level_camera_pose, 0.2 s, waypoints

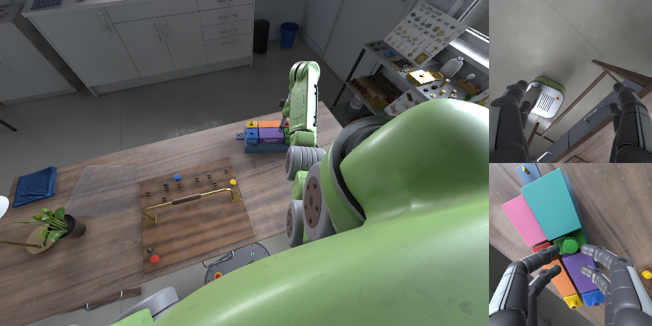R 184 634 552, -4 100 0, -33 -1 -94, 31, tips 18 -23 147, 18 24 146, -18 23 147, -18 -23 146. L -533 650 -337, 0 100 0, -84 0 55, 126, tips 18 74 147, 18 -74 147, -18 -74 147, -18 74 147. Base. Head -30 60. Camera 775, 0 87 50, 100 0 0
R546658388496600500467499406031t500500500i500500500m500500500r500500500 L367663166500600500416500555126t500500500i500500500m500500500r500500500 B500500500 E500500

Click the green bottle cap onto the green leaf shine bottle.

R546660388496600500467499406032t500499500
